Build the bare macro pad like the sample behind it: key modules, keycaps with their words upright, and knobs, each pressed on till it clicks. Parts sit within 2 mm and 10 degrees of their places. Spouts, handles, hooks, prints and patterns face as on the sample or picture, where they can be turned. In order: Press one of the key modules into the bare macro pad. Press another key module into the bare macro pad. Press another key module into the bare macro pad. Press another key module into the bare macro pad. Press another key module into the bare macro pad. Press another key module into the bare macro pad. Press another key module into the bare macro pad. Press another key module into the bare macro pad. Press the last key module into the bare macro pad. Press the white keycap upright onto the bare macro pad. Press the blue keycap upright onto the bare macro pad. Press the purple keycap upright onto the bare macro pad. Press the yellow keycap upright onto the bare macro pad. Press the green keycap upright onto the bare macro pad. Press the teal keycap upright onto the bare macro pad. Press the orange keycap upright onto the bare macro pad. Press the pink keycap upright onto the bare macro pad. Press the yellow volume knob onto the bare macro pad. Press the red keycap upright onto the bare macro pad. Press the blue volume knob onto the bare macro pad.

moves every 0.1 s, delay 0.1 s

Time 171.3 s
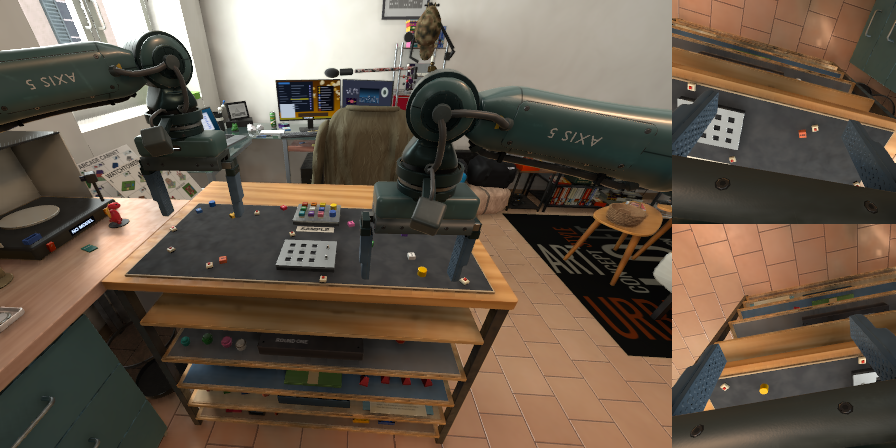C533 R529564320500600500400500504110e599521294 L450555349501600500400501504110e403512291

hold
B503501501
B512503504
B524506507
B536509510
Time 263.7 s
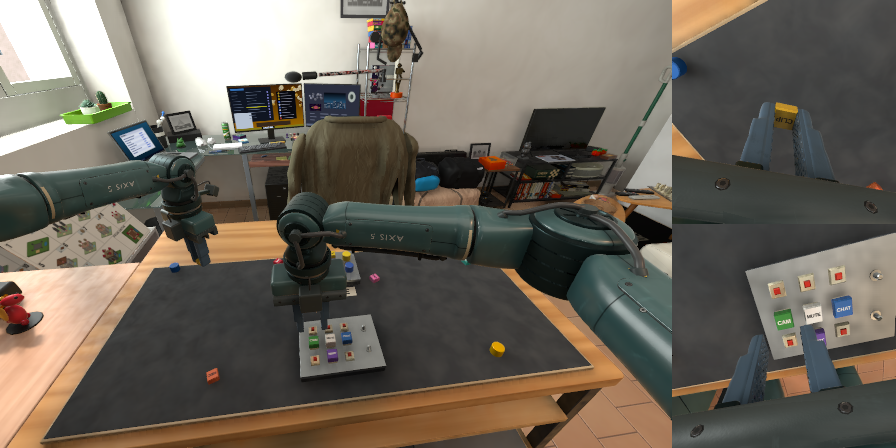C533 R494601327500600500599500513029e567543307 L428600371500600500586500449018e407534300

B502477535
B503472543
B503469546
B502469546
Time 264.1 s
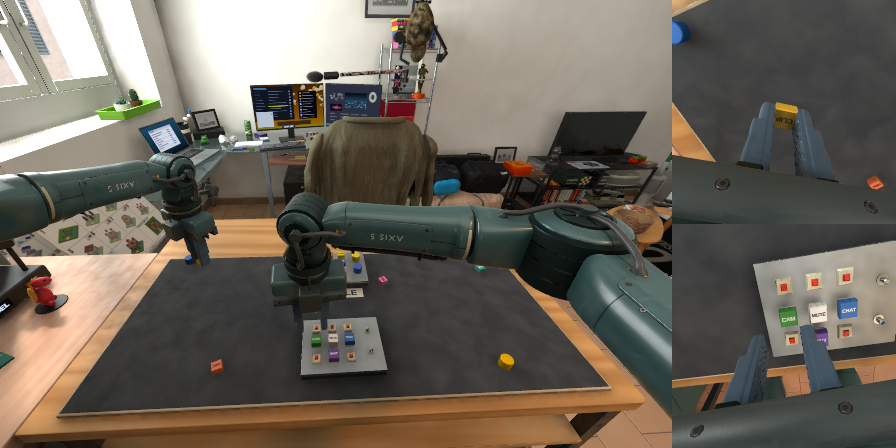C533 R494601327500600500599500513029e567543308 L428600371500600500586500449018e407534299

B502472542
B502477535
B501484524
B501493511
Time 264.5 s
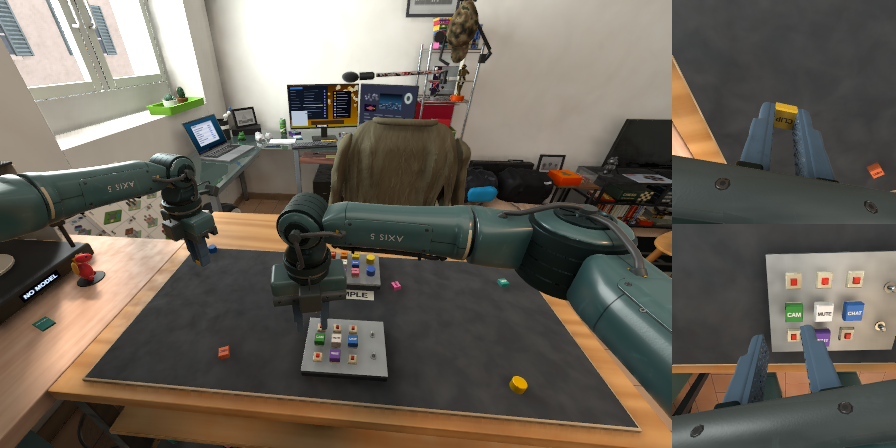C533 R494601327500600500599500513029e566543307 L428600371500600500586500449018e407534300

hold
hold
hold
hold
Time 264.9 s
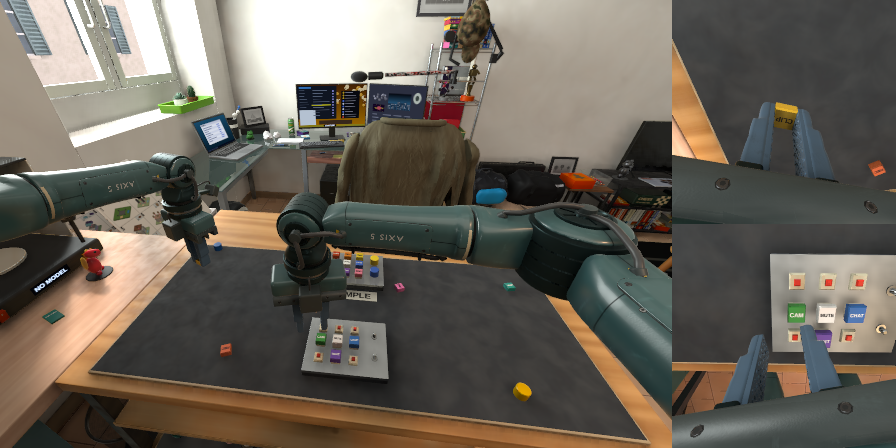C533 R494601327500600500599500513029e566543306 L428600371500600500586500449018e407534300

hold
hold
R507500503 L502500499500504500500
R516500506 L505500498500509500500
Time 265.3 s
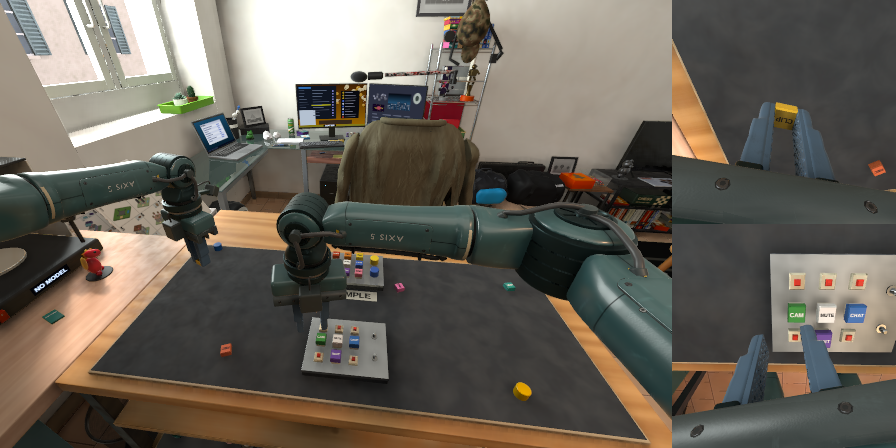C533 R495601327500600500599500513029e567543307 L428600371500600500585500447018e407534300

R529499510 L509500497500513500500
R539499514500501500500 L512499495500517500500
R546498517 L515499494500519500500
R550498518 L519499493500519500500
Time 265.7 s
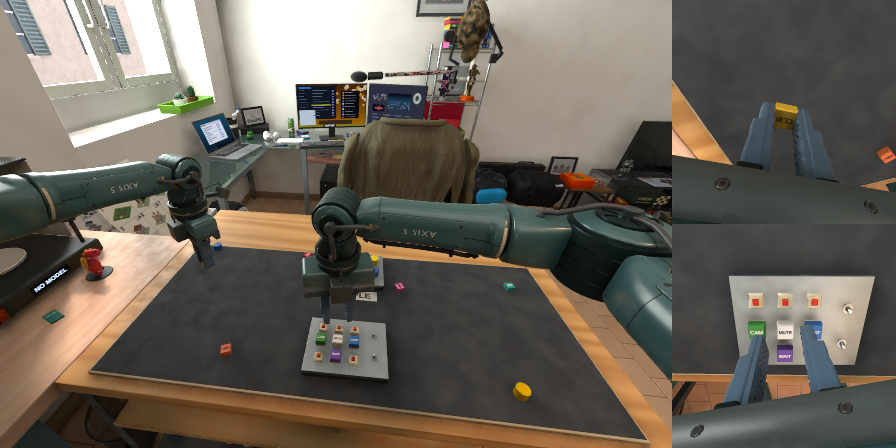C533 R507601332500600500599500512029e576543305 L432600369499600500572500431018e407533300

R552498518 L522499491500519500500
R552498518500501500500 L525498490500519499500
R551497518 L526498489499519499500
R551497519 L526498489499520500500
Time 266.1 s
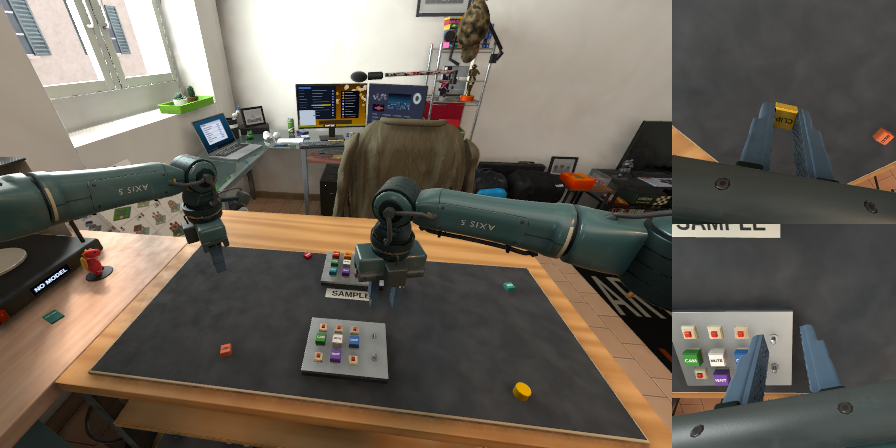C533 R529600339499600500599501511029e592543300 L442599366500600500550500413018e407533300

R551498519 L526498489500520500500
R551499519500501499500 L526498489500519500500
R551499518 L526498489500518500500
R551499518500501500500 L527498489499519500500
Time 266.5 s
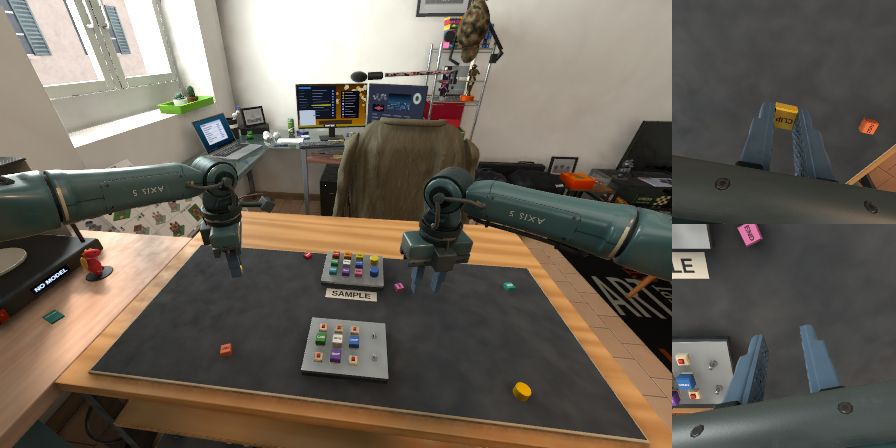C533 R551599347500600500599500511029e603542294 L453598361500600500523500403018e409532301

R551500518 L527498489499519499500
R551502518 L526498489500519499500
R552503519 L526498490500519500500
R551504519500501499500 L526498490500519500500
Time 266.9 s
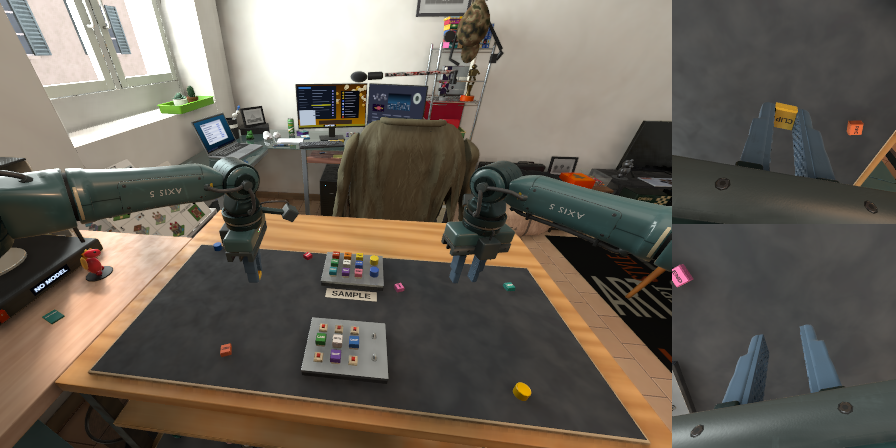C533 R573599355499600500599501510029e610543290 L464597356500600500495500400018e412531303

R551506518 L526499489500519500500
R550509518500501500500 L526499489500519500500
R548512517 L526499489499519500500
R544517516 L527499489499520500500
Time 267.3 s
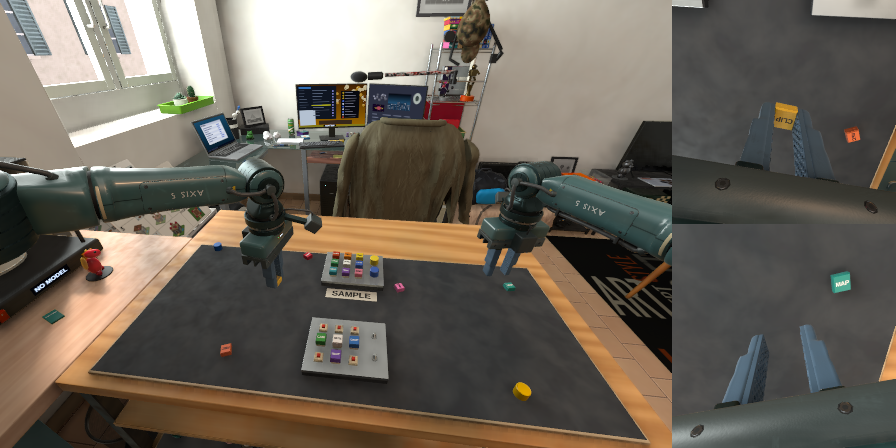C533 R595602363499600499600501509029e611544289 L475597351500600500467500405018e417531305

R535521513 L527499489500519500500
R524522509 L526499489500519499500
R513519506501501499500 L526500489500519499500
R505515503 L526501490500519500500
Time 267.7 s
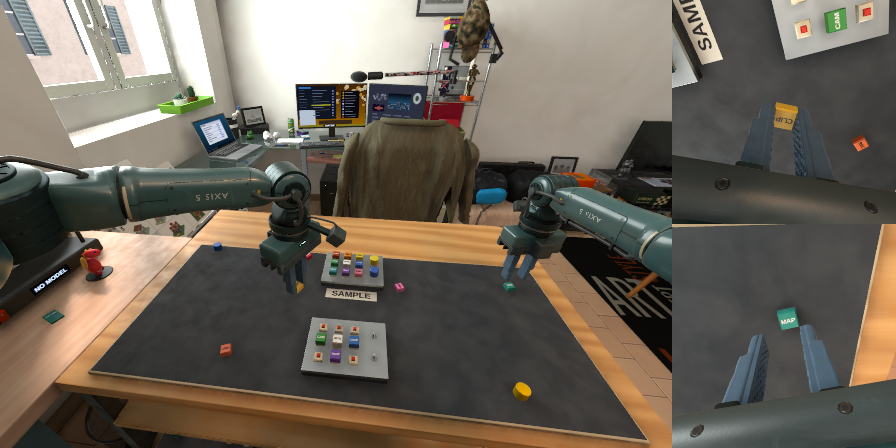C533 R609612368500600500600500508029e605549293 L488596346500600500439500421018e424531308

R501508501 L527501490500519500500
R501503500500500500500 L526502489500519500500e519499504
L526503489500519500500e519499503
L525504489500519500500
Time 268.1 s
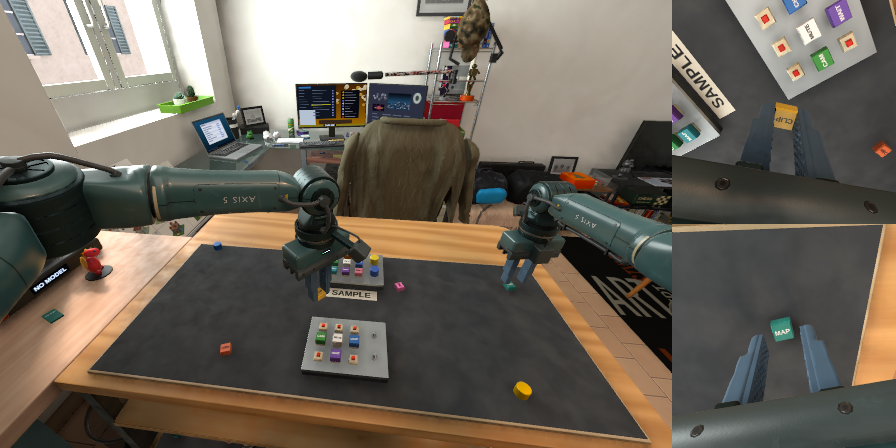C533 R609613368500600500600500508029e604549293 L498596342500600500421500438018e430530309

L525505490500519500500
L523508491500519500500
L520510492500519499500
L517510493500519499500
